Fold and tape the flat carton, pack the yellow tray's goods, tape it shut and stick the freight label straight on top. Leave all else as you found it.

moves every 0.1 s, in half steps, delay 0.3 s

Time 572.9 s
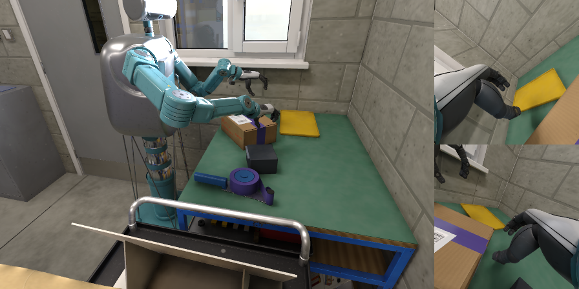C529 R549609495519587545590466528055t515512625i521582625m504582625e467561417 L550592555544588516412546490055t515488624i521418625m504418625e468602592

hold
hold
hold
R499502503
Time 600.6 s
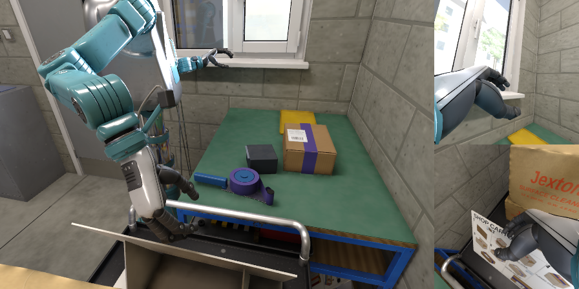C529 R483573324558575531492543410040t515520624i521574625m504575625e412529391 L511555567593533484466562429055t515488625i521418626m504418625e388570570

R485506484503506503500
hold
hold
hold
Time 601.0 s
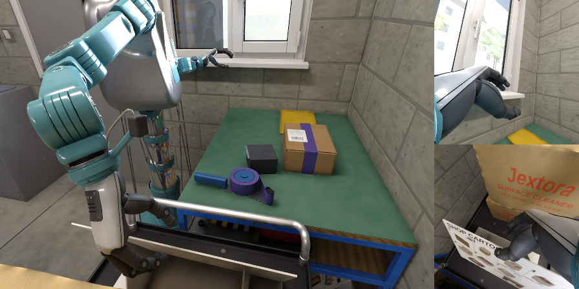C529 R473577314557576531478550416040t515520624i521574625m504575625e420524387 L511555567593533484466562429055t515488625i521418626m504418625e388570570

R500512506
R502524516498502501500e485522510
R505534524500504500500e483530516
R506540526
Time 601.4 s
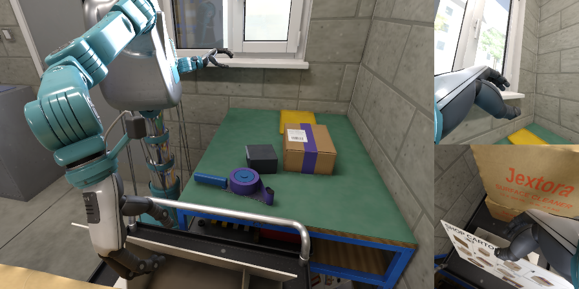C529 R473577314557576531478550416040t515520624i521574625m504575625e421523386 L511555567593533484466562429055t515488625i521418626m504418625e388570570

R506544526
R507542523
R506534519
R503524514
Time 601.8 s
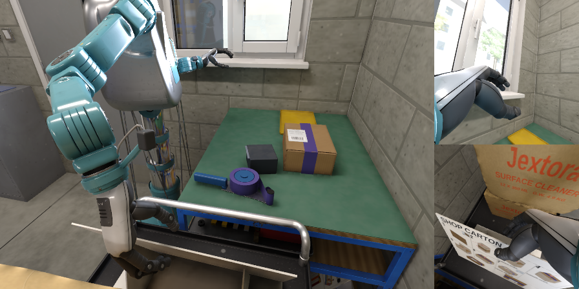C529 R474585319557576530476550417040t515520624i521574625m504575625e418528389 L511555567593533484466562429055t515488625i521418626m504418625e388570570

R501512508
R501504502
hold
hold
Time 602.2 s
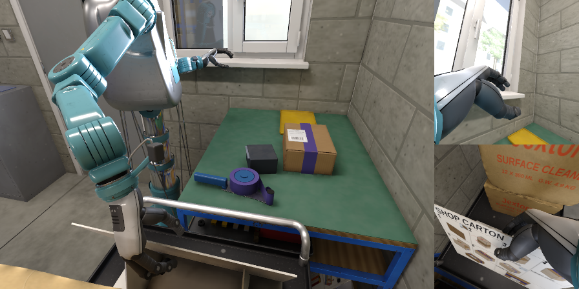C529 R475591322558576530476550417040t515520624i521574625m504575625e416532391 L511555567593533484466562429055t515488625i521418626m504418625e388570570

Rt500502500i500497500m500497500
Rt500505500i500495500m500495500
Ri500495500
Rt500504500i500495500m500495500
Rt500504500i500495500m500495500
Rt500504500i500495500m500495500
